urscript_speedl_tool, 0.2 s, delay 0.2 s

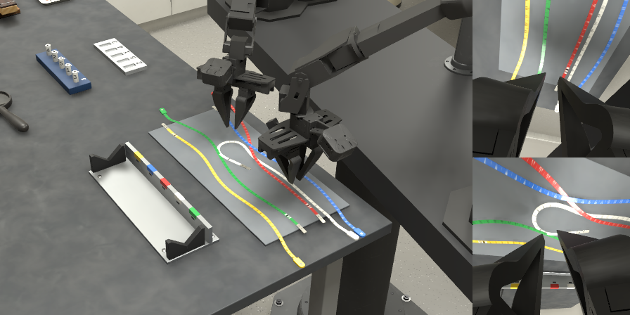R -3 795 1208, -9 96 -25, 90 -3 -43, 16. L 110 775 1010, 0 100 -1, 80 0 60, 16. Camera 859, 0 59 81, 100 -1 0

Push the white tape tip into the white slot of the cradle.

speedl(in_tool([0.051, -0.072, -0.017, 0.33, 0.16, 1.42]), a=5) # right
rq_move(192) # right
speedl(in_tool([0.238, 0.043, 0.038, -0.02, 0.00, -0.45]), a=5) # left
rq_move(194) # left
